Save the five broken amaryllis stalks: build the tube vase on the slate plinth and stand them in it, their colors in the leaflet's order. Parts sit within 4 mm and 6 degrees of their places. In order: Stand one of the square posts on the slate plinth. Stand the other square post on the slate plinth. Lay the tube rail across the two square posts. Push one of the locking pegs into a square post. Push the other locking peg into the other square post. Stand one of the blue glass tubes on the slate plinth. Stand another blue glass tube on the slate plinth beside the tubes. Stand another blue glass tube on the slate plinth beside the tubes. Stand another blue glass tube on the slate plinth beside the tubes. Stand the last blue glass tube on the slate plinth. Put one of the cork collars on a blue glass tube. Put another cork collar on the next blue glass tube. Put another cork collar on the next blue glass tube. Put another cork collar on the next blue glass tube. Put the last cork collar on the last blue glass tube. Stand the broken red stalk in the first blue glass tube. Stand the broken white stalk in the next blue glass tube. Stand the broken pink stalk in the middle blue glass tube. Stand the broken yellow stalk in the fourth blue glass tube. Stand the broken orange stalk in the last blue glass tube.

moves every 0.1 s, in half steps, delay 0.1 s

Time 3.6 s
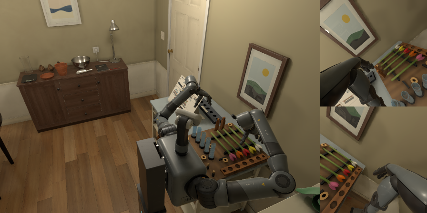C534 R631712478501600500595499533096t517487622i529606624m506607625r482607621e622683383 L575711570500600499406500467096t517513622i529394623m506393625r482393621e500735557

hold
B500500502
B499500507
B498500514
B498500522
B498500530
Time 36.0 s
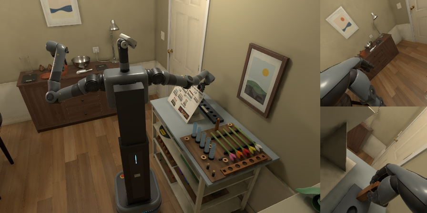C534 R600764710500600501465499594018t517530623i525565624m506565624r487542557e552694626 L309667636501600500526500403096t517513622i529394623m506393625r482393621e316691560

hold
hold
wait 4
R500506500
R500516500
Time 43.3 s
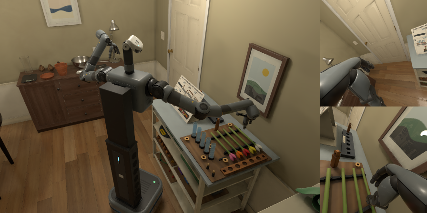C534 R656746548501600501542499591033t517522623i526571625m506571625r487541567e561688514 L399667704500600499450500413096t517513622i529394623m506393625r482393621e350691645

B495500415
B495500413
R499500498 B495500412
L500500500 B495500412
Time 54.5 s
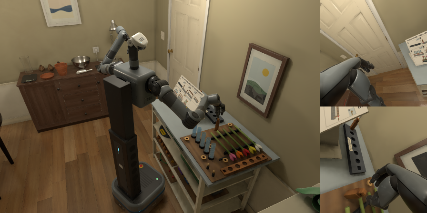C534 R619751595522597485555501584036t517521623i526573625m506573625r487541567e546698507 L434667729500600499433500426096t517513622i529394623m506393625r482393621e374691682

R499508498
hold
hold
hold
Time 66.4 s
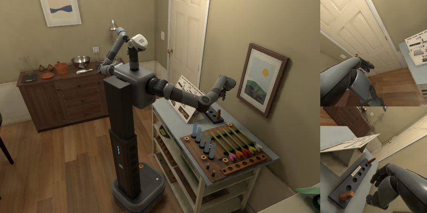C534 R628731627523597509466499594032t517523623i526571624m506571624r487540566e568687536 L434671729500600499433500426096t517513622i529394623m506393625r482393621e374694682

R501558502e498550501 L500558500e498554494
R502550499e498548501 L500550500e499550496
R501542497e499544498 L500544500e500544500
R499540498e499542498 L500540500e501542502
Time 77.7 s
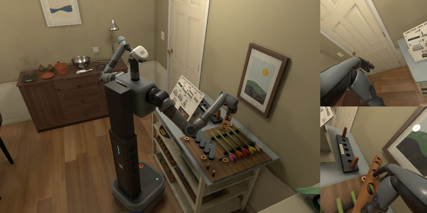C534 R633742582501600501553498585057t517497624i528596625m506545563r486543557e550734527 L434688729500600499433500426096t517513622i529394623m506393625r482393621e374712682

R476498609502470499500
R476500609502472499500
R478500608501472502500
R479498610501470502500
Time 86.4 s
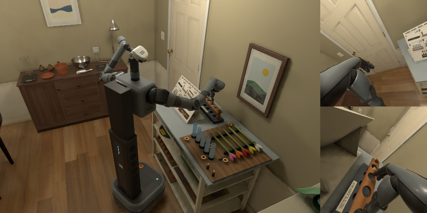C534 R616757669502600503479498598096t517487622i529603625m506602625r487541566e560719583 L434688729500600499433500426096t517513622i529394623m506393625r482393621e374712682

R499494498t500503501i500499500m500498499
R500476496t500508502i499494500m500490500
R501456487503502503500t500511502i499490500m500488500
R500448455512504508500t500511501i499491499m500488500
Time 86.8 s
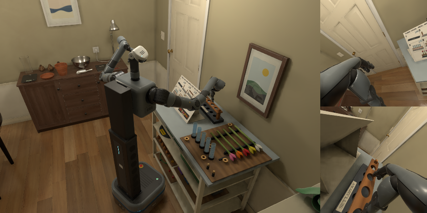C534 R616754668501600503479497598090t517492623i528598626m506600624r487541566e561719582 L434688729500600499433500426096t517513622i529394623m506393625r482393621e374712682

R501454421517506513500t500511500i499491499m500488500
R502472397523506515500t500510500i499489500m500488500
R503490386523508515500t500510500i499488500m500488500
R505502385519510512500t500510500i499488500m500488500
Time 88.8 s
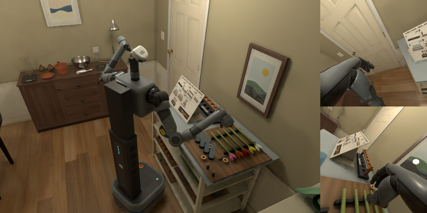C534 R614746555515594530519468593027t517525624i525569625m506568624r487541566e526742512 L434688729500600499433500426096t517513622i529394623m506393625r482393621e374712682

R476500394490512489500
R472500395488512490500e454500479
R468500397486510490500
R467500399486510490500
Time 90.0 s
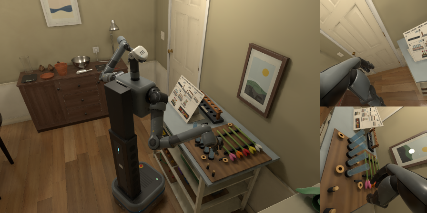C534 R591747488541591490535494593027t517525624i526569625m506568624r487541566e493739500 L434688729500600499433500426096t517513622i529394623m506393625r482393621e374712682

R478576451489504493500
R489590476
R498590494
R500572500
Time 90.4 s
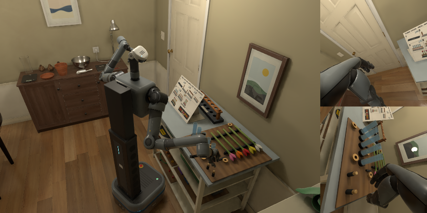C534 R587763478544588483537499593027t517525624i526569625m506568624r487541566e486741503 L434688729500600499433500426096t517513622i529394623m506393625r482393621e374712682

R500550500
R500524500
hold
hold
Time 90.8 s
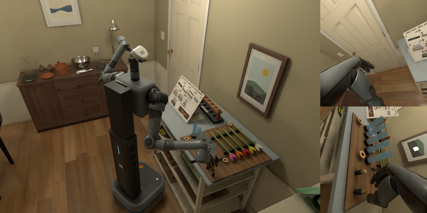C534 R587773478544588483537500593027t517525624i525569625m506568624r487541566e486744506 L434688729500600499433500426096t517513622i529394623m506393625r482393621e374712682

hold
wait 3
R499516496499502498500
R497530492
R498534494e503510514
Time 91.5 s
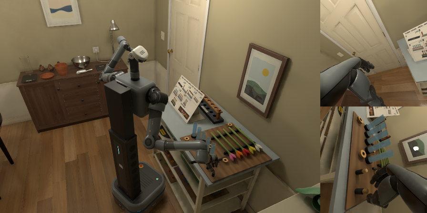C534 R587775478544588482538500592027t517525624i526569625m506568624r487541566e485744507 L434688729500600499433500426096t517513622i529394623m506393625r482393621e374712682

R499528498
R500518500
hold
hold
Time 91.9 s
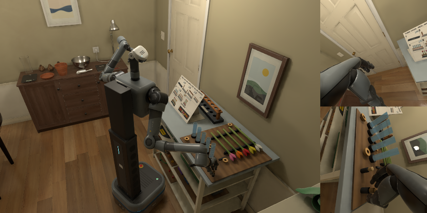C534 R587780477544588482538500592027t517525624i526569625m506568624r487541566e486745509 L434688729500600499433500426096t517513622i529394623m506393625r482393621e374712682

hold
Rt500505500i500495500m500496500
hold
Rm500496500
Rt500504500i500495500m500496500
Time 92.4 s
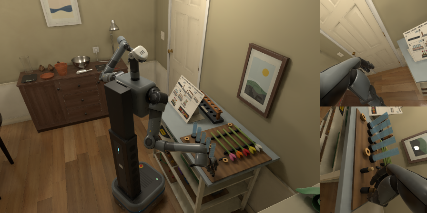C534 R587780477544588482538500592019t517529624i525565625m506565624r487541566e486745509 L434688729500600499433500426096t517513622i529394623m506393625r482393621e374712682

Rt500504500i500495500m500496500
Rt500504500i500495500m500496500
Rt500504500i500495500m500496500
Rt500504500m500496500
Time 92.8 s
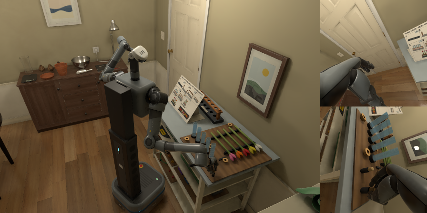C534 R587780477544588482538500592010t517533624i525559625m506561624r487541566e486745509 L434688729500600499433500426096t517513622i529394623m506393625r482393621e374712682

Rt500503499i500499499m500499499
Rt501510496i500496498m500497498r500500498
Rt502517493i499493497m500493496r500500497
Rt502517493
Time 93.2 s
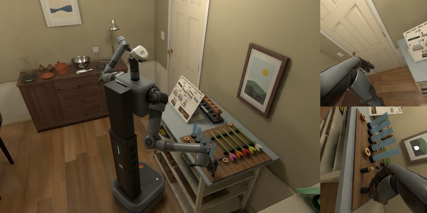C534 R587780477544588482538500592006t517536623i524557624m506560624r487541565e486745509 L434688729500600499433500426096t517513622i529394623m506393625r482393621e374712682

Rt501513496r500500497
Rt500509497i500496498m500494497r500500497
Rm500494498
Rt500510497i500496499r500500497
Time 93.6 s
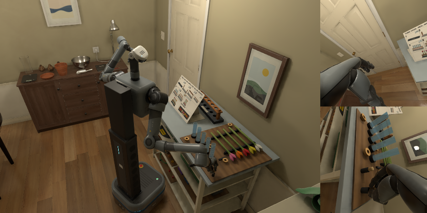C534 R587780477544588482538500592005t517536623i524556623m506560624r487541562e486745509 L434688729500600499433500426096t517513622i529394623m506393625r482393621e374712682

hold
R500486500
R500464500r500501498
R502442499
R500424500498500501500
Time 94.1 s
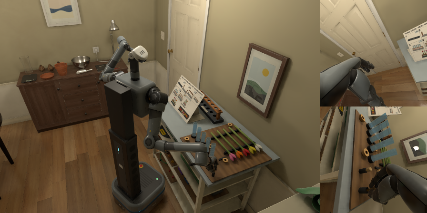C534 R587776477544588482538500592005t517536623i524556624m506560624r487541559e486745508 L434688729500600499433500426096t517513622i529394623m506393625r482393621e374712682

R500410500m500494497r500501498
R499398498
R509398512503502503500t501512496m500493497r500501499
R526410535510508509500t501514495i500495498m500492496
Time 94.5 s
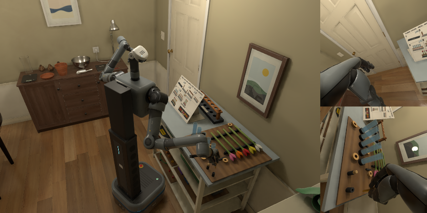C534 R587757477544588481538501592005t517536623i524556624m506559624r486542557e486740503 L434688729500600499433500426096t517513622i529394623m506393625r482393621e374712682

R543434559515514518500t502516494i500494498m500491496
R554462576519516523500e564492487
R558484583520518525500t502517494i499493498
R561496584522518526500
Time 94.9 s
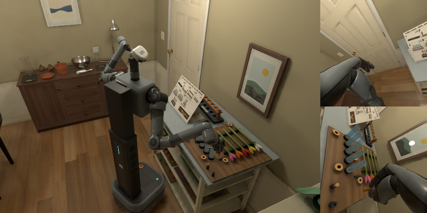C534 R594743489532594487546496589004t517537623i524556624m506559624r486543556e496736497 L434688729500600499433500426096t517513622i529394623m506393625r482393621e374712682

R559498585522518526500
R556498582522520524500
R555500584522520524500
R555500586522518524500
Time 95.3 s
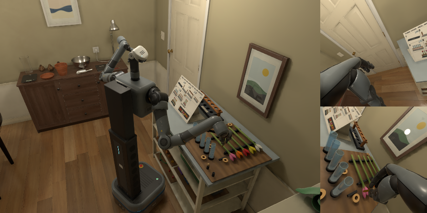C534 R606742508512599500559493580004t517537623i524555624m506559624r486543556e511735498 L434688729500600499433500426096t517513622i529394623m506393625r482393621e374712682

R553500585520518525500
R549500586520520525500
R543500588522520524500
R540500592522518524500
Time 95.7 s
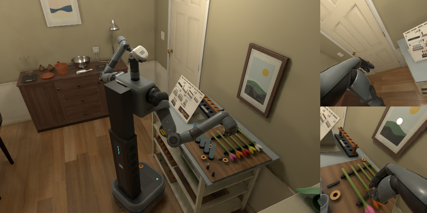C534 R617742527494599515571494570004t517537623i524555624m506559624r486543556e525734503 L434688729500600499433500426096t517513622i529394623m506393625r482393621e374712682

R538502592522518524500
R534502592522520524500
R530502593522520524500
R528502594522520524500
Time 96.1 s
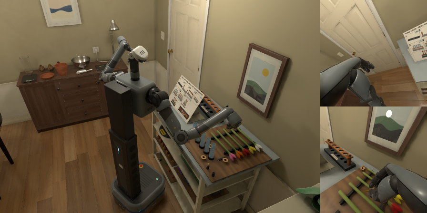C534 R625742548479592533581498559004t517537623i524555624m506559624r486543556e535735510 L434688729500600499433500426096t517513622i529394623m506393625r482393621e374712682

R525502595522520524500
R521502597522518524500
R516502596522518526500
R516502596522520524500
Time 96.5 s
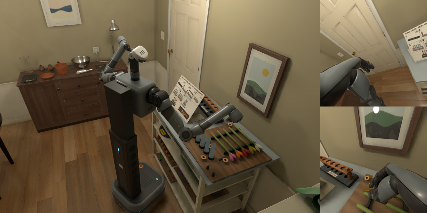C534 R630742569468580551588505547004t517537623i524555624m506559624r486543556e542736520 L434688729500600499433500426096t517513622i529394623m506393625r482393621e374712682

R514504597522520524500
R514504597522520524500
R515510599522520524500
R513520600522520524500
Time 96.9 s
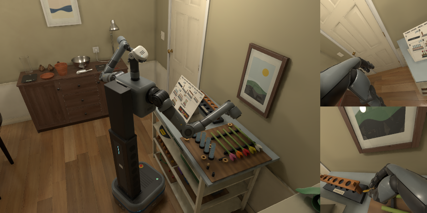C534 R633742591462563568592516536004t517537623i524555624m506559624r486543556e546739531 L434688729500600499433500426096t517513622i529394623m506393625r482393621e374712682

R509544582518516519500
R503570550510508511500
R496574525
R495558515t501516494m500490495
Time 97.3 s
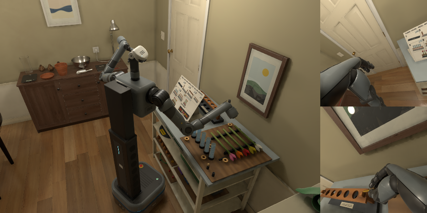C534 R635751609462548579592525529004t517537623i524555624m506559624r486543556e545743541 L434689730500600499433500426096t517513622i529394623m506393625r482393621e374712682

R495536510
hold
hold
R499500498
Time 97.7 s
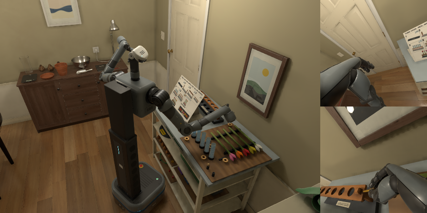C534 R635760611462548579592525529004t517537623i524555624m506559624r486543556e543745543 L434688729500600499433500426096t517513622i529394623m506393625r482393621e374712682

hold
hold
hold
hold
R498500501503504501500
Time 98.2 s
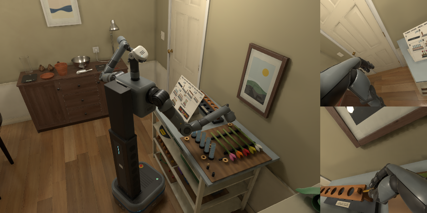C534 R635760611462548579592525529004t517537623i524555624m506559624r486543556e543745543 L434688729500600499433500426096t517513622i529394623m506393625r482393621e374712682

R497500499504506500500
R496502500504506500500
R496502501504506500500
R496502501504508500500
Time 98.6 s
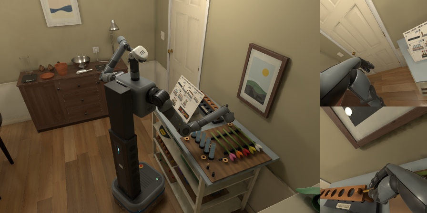C534 R634760611465546582593525526004t517537623i524555624m506559624r486543556e541746543 L434688729500600499433500426096t517513622i529394623m506393625r482393621e374712682

R496502501504506500500
R497504503503504501500
R500504504
R500504506
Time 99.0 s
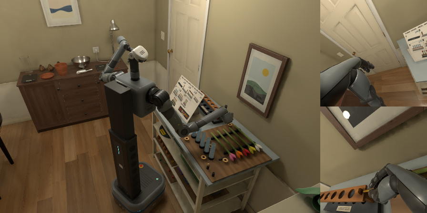C534 R634760611468544584594525523004t517537623i524555624m506559624r486543556e539748543 L434688729500600499433500426096t517513622i529394623m506393625r482393621e374712682

R500506506
R500508506
R500508506
hold
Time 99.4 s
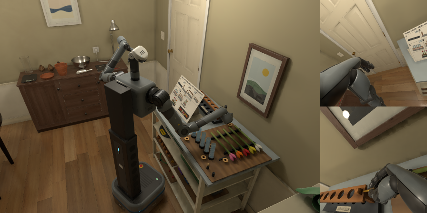C534 R634762613468544584594525523004t517537623i524555624m506559624r486543556e539748544 L434688729500600499433500426096t517513622i529394623m506393625r482393621e374712682

hold
hold
hold
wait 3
R498502501503498501500
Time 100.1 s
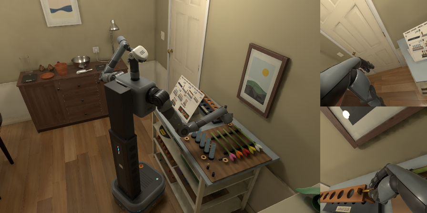C534 R634762613468544584594525523004t517537623i524555624m506559624r486543556e539748544 L434688729500600499433500426096t517513622i529394623m506393625r482393621e374712682

hold
R499504503503498501500
R498502505504500500500t500510497i500497499m500493497
R496502508504500500500
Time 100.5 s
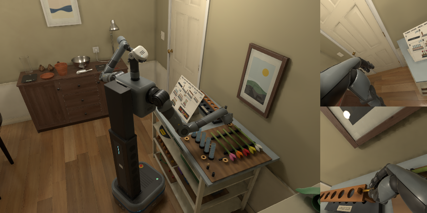C534 R633762613467542585594525524004t517537623i524555624m506559624r486543556e539748544 L434688729500600499433500426096t517513622i529394623m506393625r482393621e374712682

R497502510503498501500t501512496i500496498m500492496
R499502509503498501500t501514495m500491496
R500500506503500501500
hold
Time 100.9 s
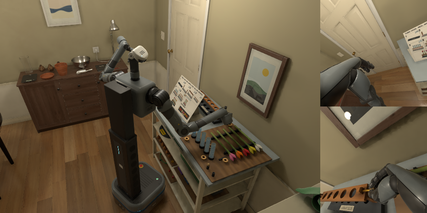C534 R633763615466539585593525526004t517536623i524555624m506559624r486543556e539749545 L434688729500600499433500426096t517513622i529394623m506393625r482393621e374712682

hold
hold
hold
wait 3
R496500512t502515494i500495498m500490495
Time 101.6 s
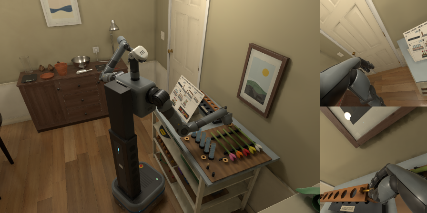C534 R633763615466538586593525526004t517536623i524555624m506559624r486543556e539749545 L434688729500600499433500426096t517513622i529394623m506393625r482393621e374712682

R491500522
R491500527t502516494i500494498
R492500524
R495502515
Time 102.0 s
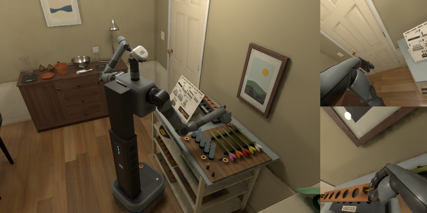C534 R631762619466538586593526526004t517537623i524555624m506559624r486543556e538749547 L434688729500600499433500426096t517513622i529394623m506393625r482393621e374712682

hold
R501502502
hold
hold
